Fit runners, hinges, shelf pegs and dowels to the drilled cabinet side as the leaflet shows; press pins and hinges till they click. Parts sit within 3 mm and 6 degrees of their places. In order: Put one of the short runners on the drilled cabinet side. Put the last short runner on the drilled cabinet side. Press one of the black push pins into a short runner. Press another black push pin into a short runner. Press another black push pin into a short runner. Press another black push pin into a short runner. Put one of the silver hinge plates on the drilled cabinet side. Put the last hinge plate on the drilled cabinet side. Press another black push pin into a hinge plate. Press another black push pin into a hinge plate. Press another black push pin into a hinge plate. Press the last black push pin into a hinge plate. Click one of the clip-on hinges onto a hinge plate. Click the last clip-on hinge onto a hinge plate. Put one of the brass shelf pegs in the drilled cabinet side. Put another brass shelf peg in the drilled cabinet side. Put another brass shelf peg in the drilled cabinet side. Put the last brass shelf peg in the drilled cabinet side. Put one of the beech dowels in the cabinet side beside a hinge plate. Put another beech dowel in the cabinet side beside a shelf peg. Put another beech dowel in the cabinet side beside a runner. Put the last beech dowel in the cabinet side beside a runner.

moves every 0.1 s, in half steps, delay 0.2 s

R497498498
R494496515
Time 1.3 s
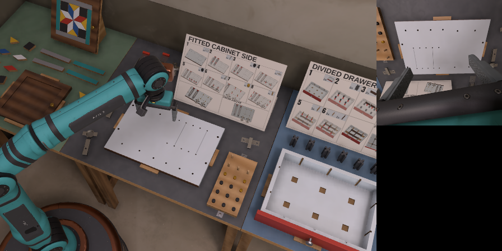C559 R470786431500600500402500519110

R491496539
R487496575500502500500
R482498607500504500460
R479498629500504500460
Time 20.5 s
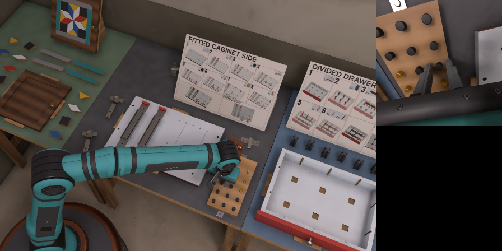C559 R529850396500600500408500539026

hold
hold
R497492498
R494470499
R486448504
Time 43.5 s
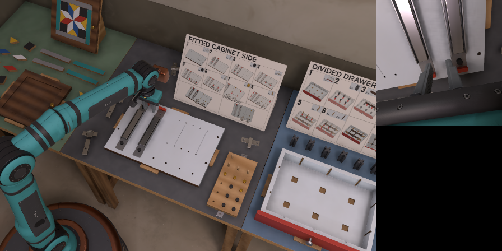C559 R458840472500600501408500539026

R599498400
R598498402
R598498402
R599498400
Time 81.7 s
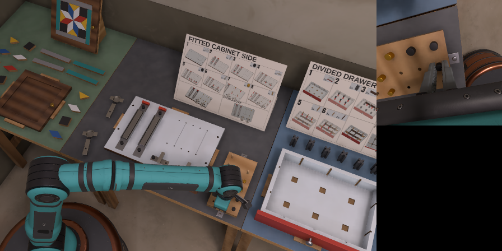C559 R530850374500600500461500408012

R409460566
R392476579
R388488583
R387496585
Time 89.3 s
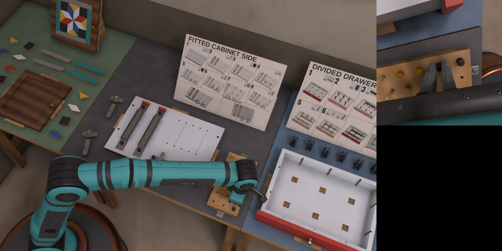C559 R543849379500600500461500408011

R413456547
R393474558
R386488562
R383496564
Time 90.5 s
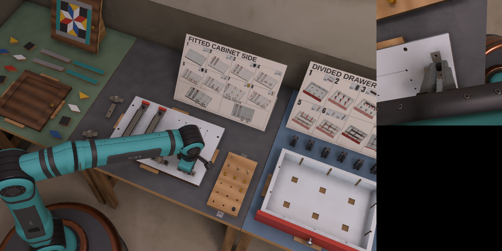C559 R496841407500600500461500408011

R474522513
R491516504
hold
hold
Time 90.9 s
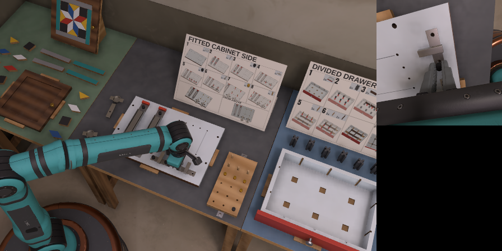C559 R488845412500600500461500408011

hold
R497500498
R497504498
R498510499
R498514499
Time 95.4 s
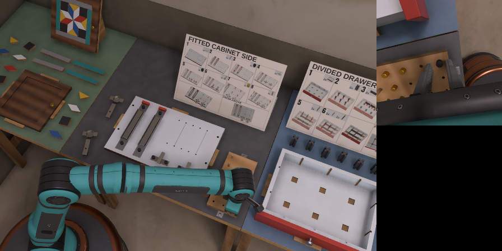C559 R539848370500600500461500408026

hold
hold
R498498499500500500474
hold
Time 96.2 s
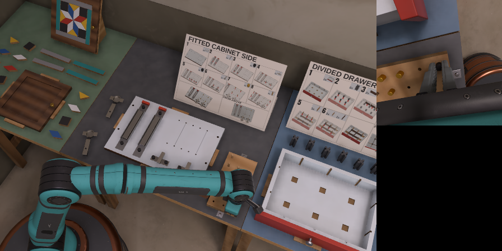C559 R539850370500600500461500408012

R494454503
R467444525
R441448551
R416466574
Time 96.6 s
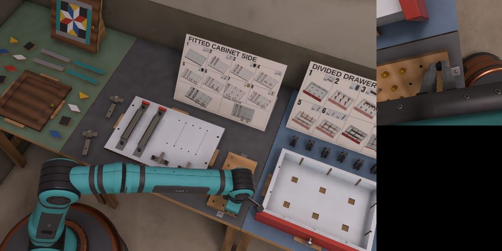C559 R539846371500600500461500408011

R405480586
R401494588
R399496587
R401498588
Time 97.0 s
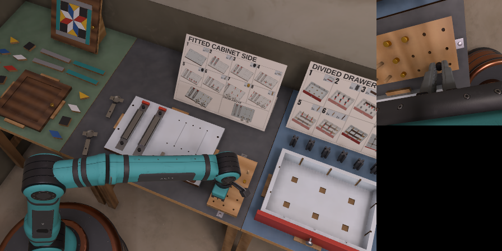C559 R526841383501600500461500408011

R402498587
R410504580
R422512568
R445520547
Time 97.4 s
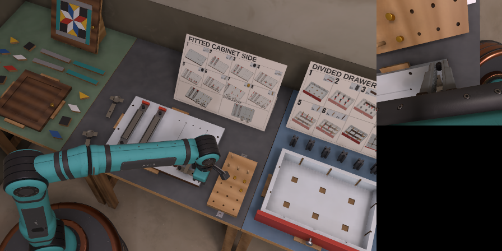C559 R510841398501600499461500408011

R467526525
R485518510
hold
R497500501
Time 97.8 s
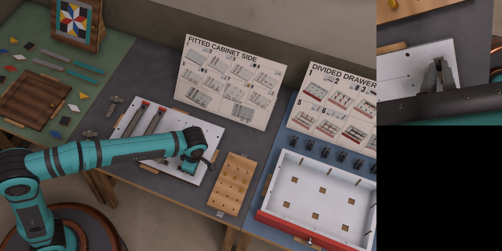C559 R501845406500600500461500408011

R498498499
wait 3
R498500499
R498504499
R498510499
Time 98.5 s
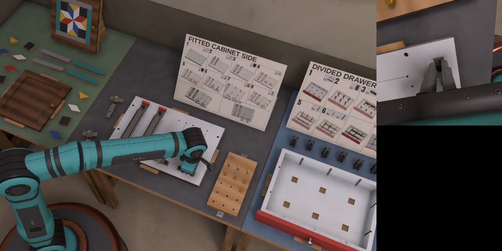C559 R501846406500600500461500408011

R498514499
R497518498
R498520499
R498522499
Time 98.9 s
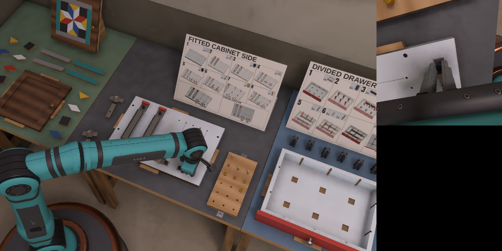C559 R501847406500600500461500408011

R498522499
R498522499
R498512499
R498504499
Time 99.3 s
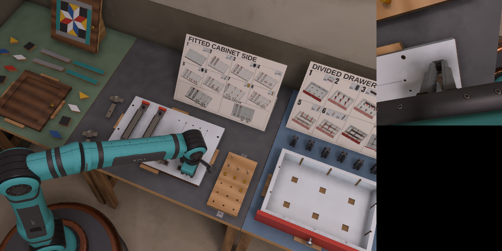C559 R501850406500600500461500408011

R498494499
R498492499
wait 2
R497492498501500498511
hold
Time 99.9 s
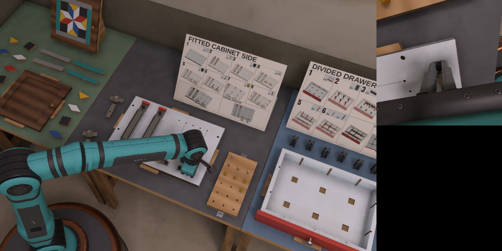C559 R501850406500600500461500408011

hold
hold
R497496501
R493478505
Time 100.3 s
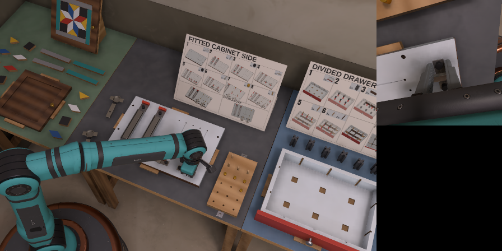C559 R501849406500600500461500408022

R481462512500502500500
R452458535500512500500
R423470557500524500512
R401484577500536500500
R393492582500542500500
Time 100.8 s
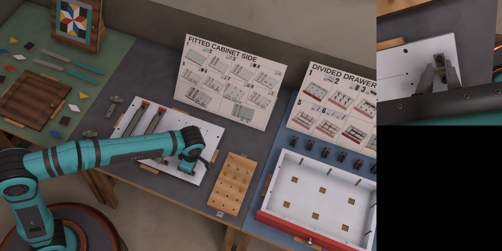C559 R498845408500600500460500409022

R392496583502548501500
R390498582502550501500
R389498584502554501500
R389498584502556501500
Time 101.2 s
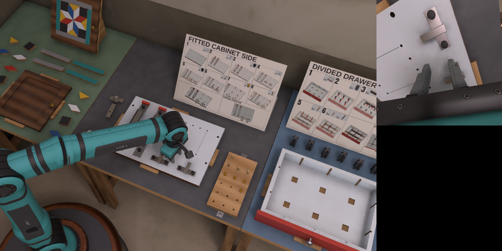C559 R482843422501600499440500420034

R391498585502558501500
R391498585502560501500
R391496585502560501500
R389496584502560501500
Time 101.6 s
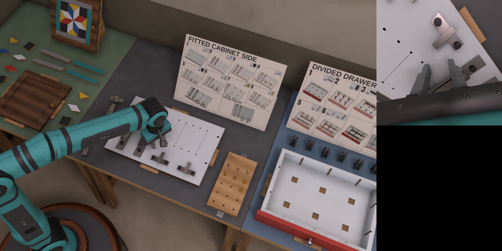C559 R464843436500600499418500443034

R389496584502560501500
R389498584502560501500
R391498585502558501500
R391498585502554501500
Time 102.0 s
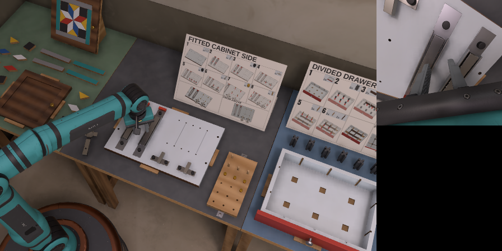C559 R446843450500600499403500475034

R391498585502550501500
R392498583502546501500
R398502577502540501500
R410508568502532501500
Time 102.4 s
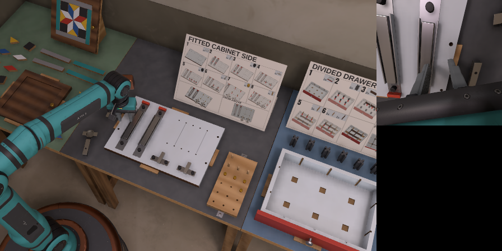C559 R429843465500600499400500507034

R434516550502522501500
R458522533
R479516516
hold
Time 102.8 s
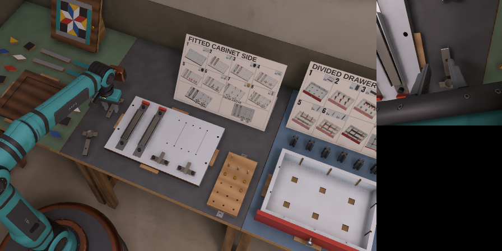C559 R413844477500600500404500527034

hold
hold
hold
hold
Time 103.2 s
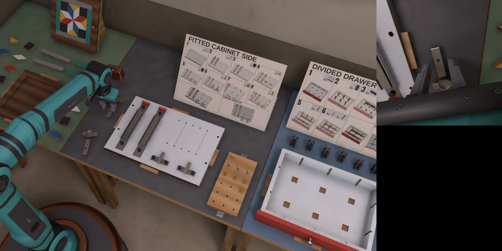C559 R411847479500600500404500529034

R499500497
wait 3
R501512498
R501524498
R503532499
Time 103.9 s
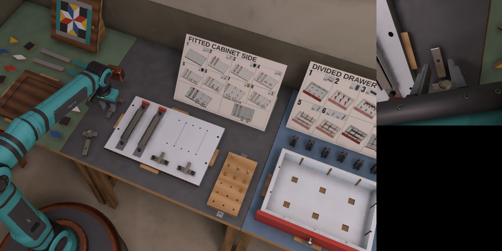C559 R411847479500600500404500528034

R500530500
R500520500
R498512499500500500466
hold
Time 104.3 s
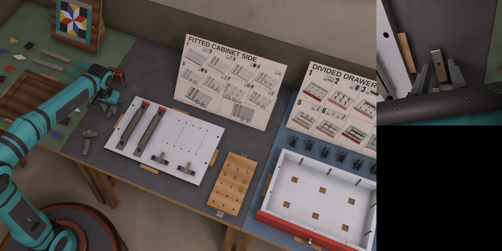C559 R411852479500600500404500528034

hold
hold
R499494497
R499474497
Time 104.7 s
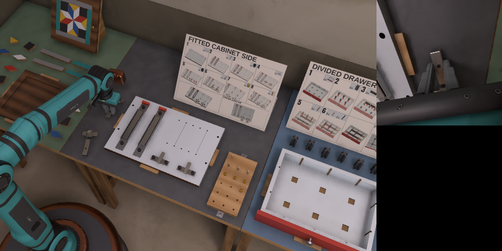C559 R411853479500600500404500529018

R503450495500504500500
R520436477500520500500
R541438457500540500500
R556458442500562500500
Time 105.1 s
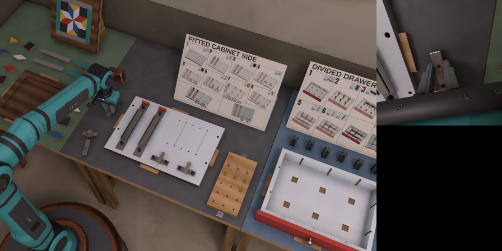C559 R412849479500600500404500530018

R561476438501576498500
R557492441498584499500
R553496443498586499500
R551498447498586499500
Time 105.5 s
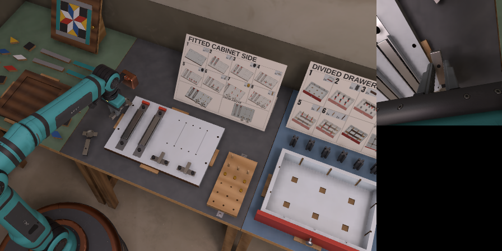C559 R421842470499600501421499561018

R548498449499586497500
R547498451499588497500
R544498451498588499500
R543498453498588499500
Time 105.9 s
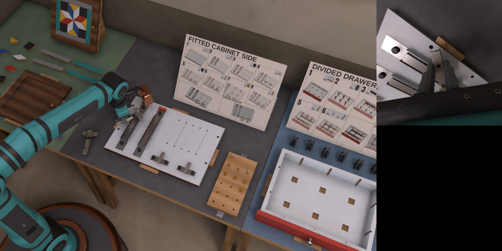C559 R429842461500600501460499592018

R543498453500586500500
R542498455500586500500
R542498455500586500500
R542498455498586499500
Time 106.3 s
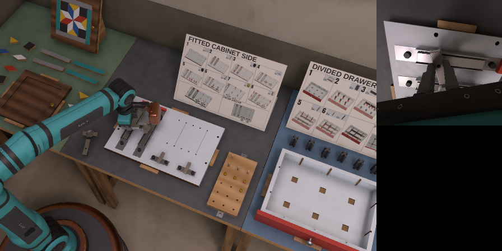C559 R437842453500600501510499599018

R542498455498586499500
R544498456498586499500
R544498456498586499500
R545498454498586499500
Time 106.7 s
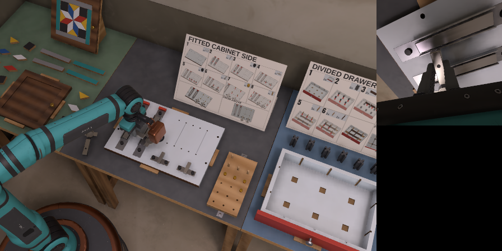C559 R444842446500600501557500582018

R544498451500586500500
R545496450500586500500
R548496449500586500500
R550496448498586499500
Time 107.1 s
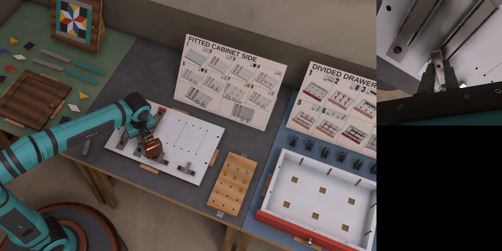C559 R452842438500600501590500544018

R552498445498586499500
R555500440500584500500
R556500438500580500500
R545506450500560500500
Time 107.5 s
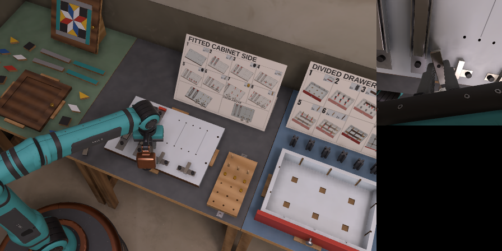C559 R460842430500600500600500495018

R532510465498538499500
R515510481
hold
hold
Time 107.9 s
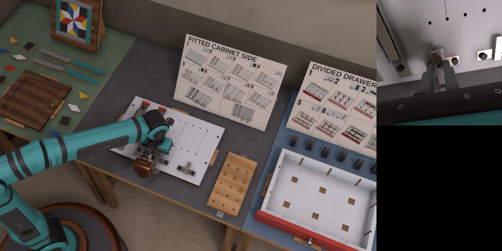C559 R468844422500600500593500462018

R498496499500500500500
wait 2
R498502499
R498506496
R498510496
R498510496
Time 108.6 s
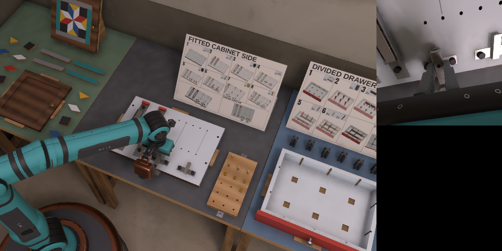C559 R469844421500600500592500461018

R498508499
R498506499
hold
hold
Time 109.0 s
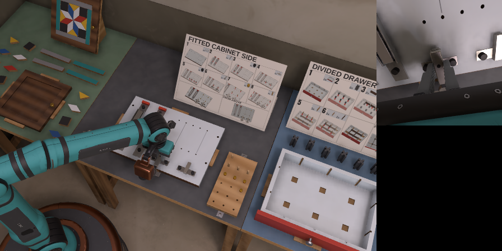C559 R469847421500600500592500461018

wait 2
R498506499
R498512499
R498516499
R498520499
hold
R498516499
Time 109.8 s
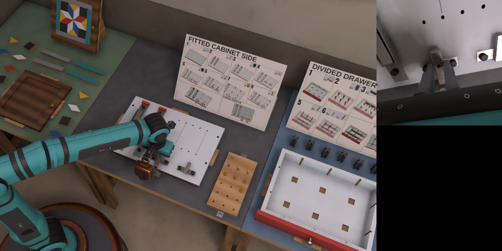C559 R469847421501600500592500461018

R498506499
R498496499
R498492499
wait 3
R498492499502500501510
R498492499502500501508
hold
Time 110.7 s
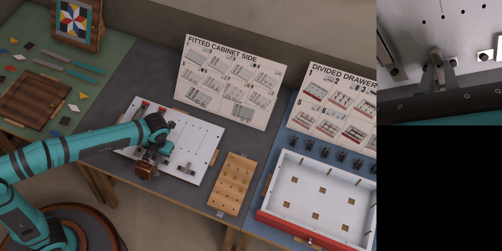C559 R468847421500600500592500461018

hold
R494490499
R487472499
R460462505500498500500
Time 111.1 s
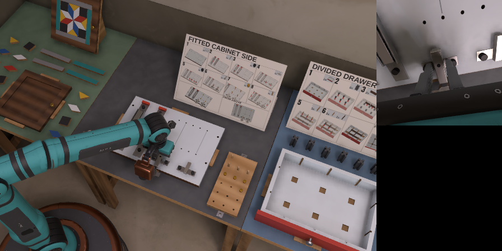C559 R469846421500600500592500461026

R422466511500494500500
R389478517500490500508
R372488519500488500500
R367494518500484500500
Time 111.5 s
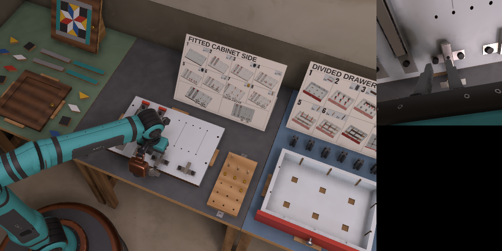C559 R461842422500600500593500463026

R367498518500484500500
R366498520500482500500
R366498520502482501500
R366498520502480501500
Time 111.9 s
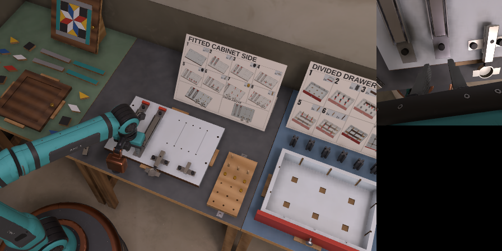C559 R439841426500600500596499471034

R365498519502480501500
R365498519501482503500
R366498520501482503500
R374506518501484503500
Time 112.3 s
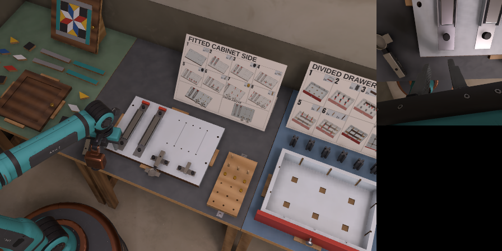C559 R417841430501600500598499481034

R387516516502486501500
R412526512
R444532509
R472528505501498503500
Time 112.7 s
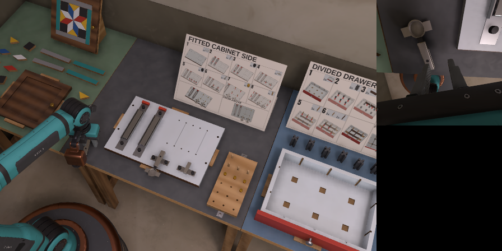C559 R397842433501600500599499490034

hold
R496506500
hold
hold
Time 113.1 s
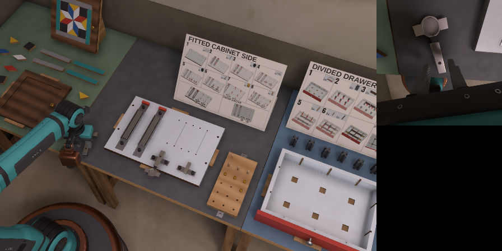C559 R392847434500600500600500491034

hold
R499512497
R502524497
R502532497
R501530498
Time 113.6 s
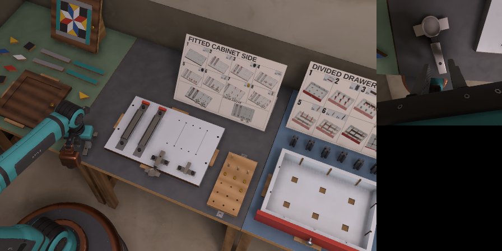C559 R391848434500600500600500491034

R499520497
R499512497500500500466
hold
hold
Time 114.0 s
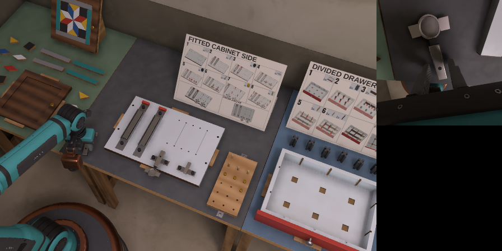C559 R392853434500600500600500491032

hold
R501496498
R501476498
R504452498500498500500
R530430492500484500500
R559424485500466500500
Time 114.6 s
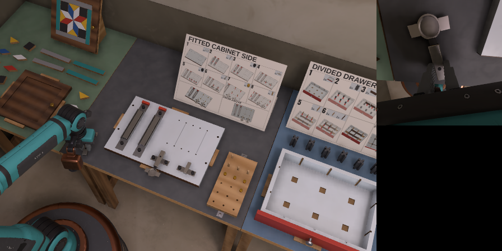C559 R392853434500600500600500491018

R594442478500444500500
R610466473501428498500
R615488472499418497500
R613496472499414497500
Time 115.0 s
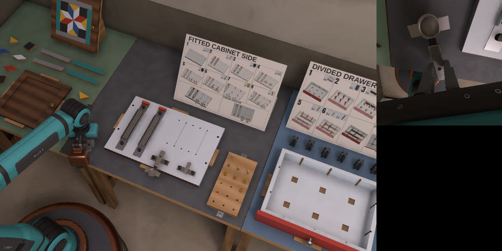C559 R399841432499600500600501507018

R607498474499414497500
R603498474499414497500
R599498476501414498500
R596498477501414498500
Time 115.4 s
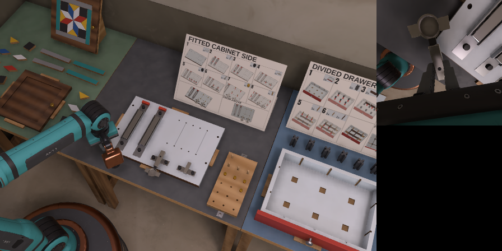C559 R418840428499600500585501553018

R594500478501414498500
R592498477499414497500
R591500478499412497500
R591498478501412498500
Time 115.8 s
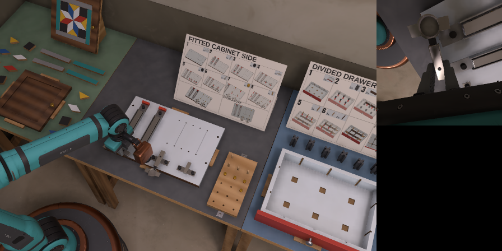C559 R434840424499600500549500587018

R591500478501414498500
R592498477501414498500
R592498477501414498500
R594498478501414498500
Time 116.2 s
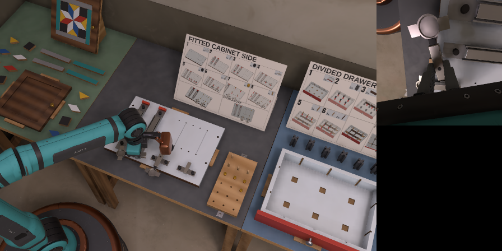C559 R450840420499600500500500600018

R597498475500414500500
R602498475500414500500
R610498473500414500500
R614498473501416498500
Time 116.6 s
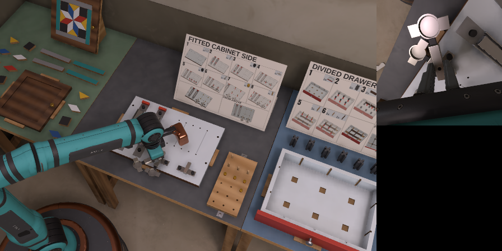C559 R466840417500600500452499588018

R613502472501424498500
R602508475499436497500
R573518482498460499500
R544524488498480499500
